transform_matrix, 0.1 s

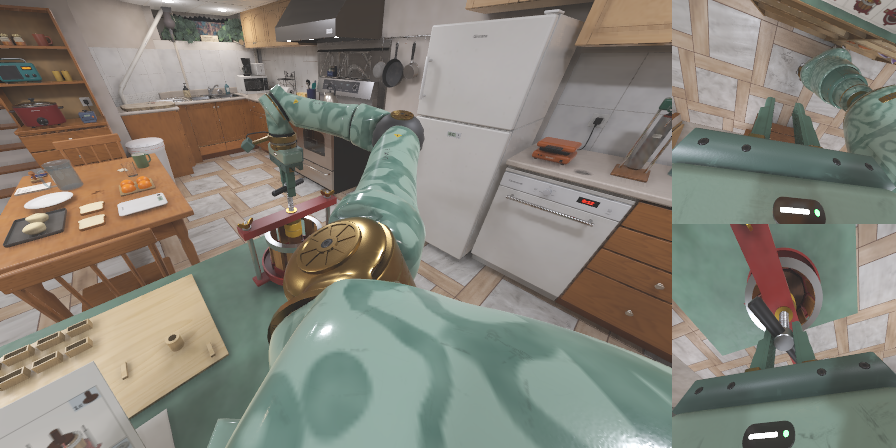R 227 -680 293, 0 0 -100, 60 -80 0, 24. L 376 263 350, 0 0 -100, -66 -75 0, 26. Base. Head -86 35. Camera 54 -88 595, 6 -82 -57, -100 -7 0
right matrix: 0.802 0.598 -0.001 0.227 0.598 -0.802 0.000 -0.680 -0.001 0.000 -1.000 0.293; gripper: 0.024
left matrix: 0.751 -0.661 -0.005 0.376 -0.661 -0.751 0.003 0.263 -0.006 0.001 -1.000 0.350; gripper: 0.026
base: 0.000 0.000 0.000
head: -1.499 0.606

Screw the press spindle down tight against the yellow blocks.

right matrix: 0.838 0.546 -0.001 0.228 0.546 -0.838 0.000 -0.680 -0.001 0.000 -1.000 0.292; gripper: 0.000
